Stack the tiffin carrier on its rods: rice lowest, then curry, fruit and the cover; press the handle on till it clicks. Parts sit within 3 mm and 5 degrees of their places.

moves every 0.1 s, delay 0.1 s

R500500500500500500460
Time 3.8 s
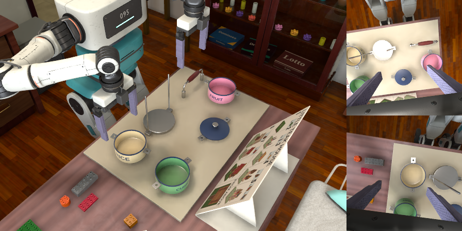C547 R456705428500600500561500580128e382649421 L517682491500600500560500580128e527617566

R500503500500500500460 L502500503
R499506499500499500460 L505500507
R498514497500498500460 L511500514
R498522496500496500460 L518500523
R497531495500495500460 L525500532
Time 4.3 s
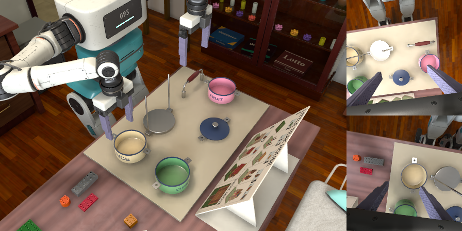C547 R455709427500600500559500581088e381650421 L520682496500600500560500580128e529617569

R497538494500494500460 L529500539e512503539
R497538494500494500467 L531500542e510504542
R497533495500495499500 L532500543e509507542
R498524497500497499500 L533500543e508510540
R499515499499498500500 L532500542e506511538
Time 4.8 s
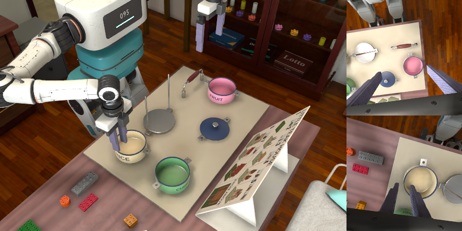C547 R453728425500600501550500586032e378656421 L537682517500600499560501580128e535620590

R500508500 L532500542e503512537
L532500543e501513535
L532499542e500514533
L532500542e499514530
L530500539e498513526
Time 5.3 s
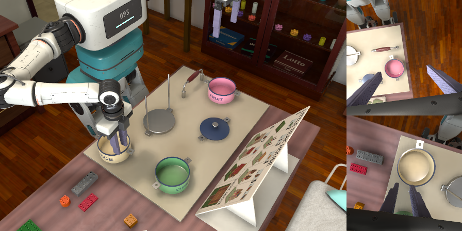C547 R453731424500600500549500587032e379657421 L554682540500600499560501580128e537627611

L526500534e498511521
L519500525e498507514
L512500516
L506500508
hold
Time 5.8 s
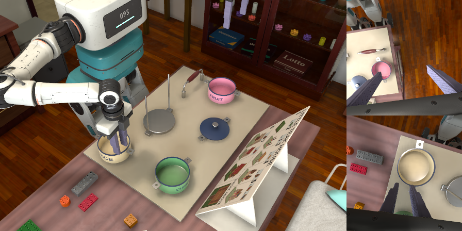C547 R453731424500600500549500587032e379657421 L565682555500600500560501580128e536633622

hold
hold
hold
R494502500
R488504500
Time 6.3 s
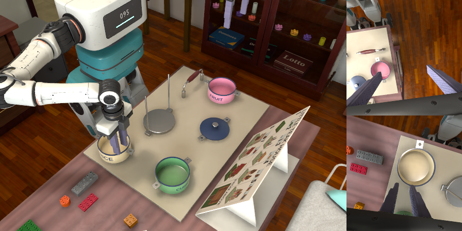C547 R453731424500600500549500587032e379657421 L565682555500600500560500580128e536633622

R478507500
R472509500
R472512501
R477514501
R486519501 L501500500
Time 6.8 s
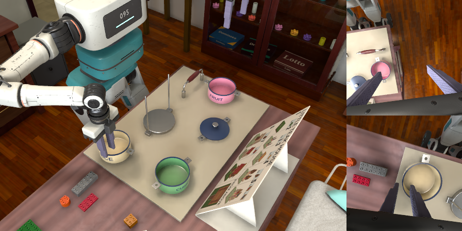C547 R441736425500600500549500587032e367661425 L565682555500600500560500580128e536633622

R495523500
R499520500
R500514500
R500507500
hold
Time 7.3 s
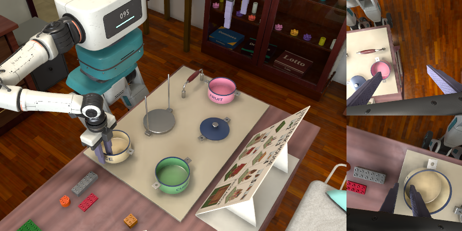C547 R438745425500600500549500587032e364663426 L565682555500600500560500580128e536633622

hold
R500500500500500500468
hold
hold
hold
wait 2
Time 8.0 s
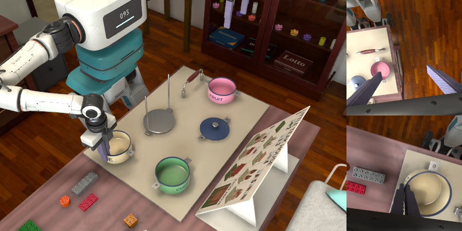C547 R438745425500600500549500587004e364663426 L565682555500600500560500580128e536633622

hold
hold
R500494499
R500487500
R500480501500503500500
R500473501500507500500
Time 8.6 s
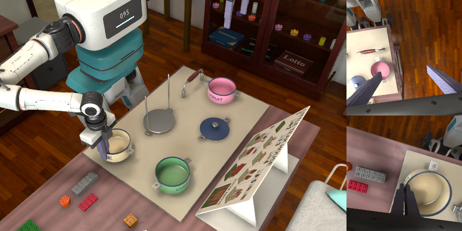C547 R438742425500600500550500587004e364663426 L565682555500600500560500580128e536633622

R501465501501512500500
R502460503501516500500
R504458505500519500500
R505457507500519500500e507488498
R506457510500519500500
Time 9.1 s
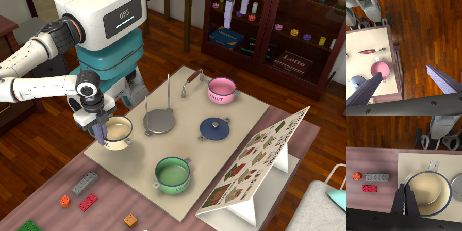C547 R439721427500600500572500570004e364661426 L565682555500600500560500580128e536633622

R507458512500519500500
R509460514501519500500
R511461516501519500500
R512465519501519500500
R514469522500519500500
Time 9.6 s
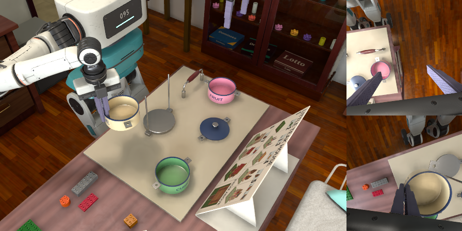C547 R444699434500600500592500540004e371653424 L565682555500600500560500580128e536633622

R516475525500519500500e523477498
R518480528501519500500e523476500
R519484530501519500500
R521488532501519499500
R522492534501520499500
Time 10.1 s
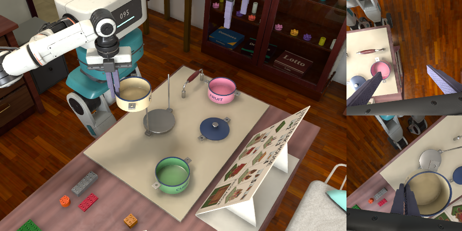C547 R453687449499600500600501505004e384641423 L565682555500600500560500580128e536633622

R523496536501520500500
R524498537500519500500e533477508
R524500537500519499500e532477511
R523501537501519499500e531480512
R522503535501519499500e531483513
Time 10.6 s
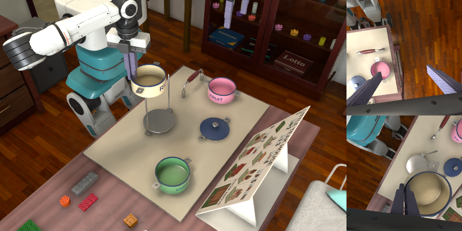C547 R466686469499600499595501469004e403629427 L565682555500600500560500580128e536633622

R519505530500517499500e527486513
R515506523500514499500e521490511
R509506514501510499500e512495506
R504505507501506499500
R501504503
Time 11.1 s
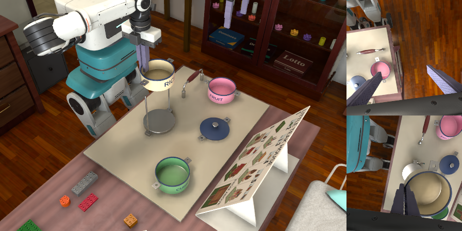C547 R474689481500600500584500445004e416622433 L565682555500600500560500580128e536633622

R500501501500501500500
hold
hold
R499502499500498500500
R497506499499496500500
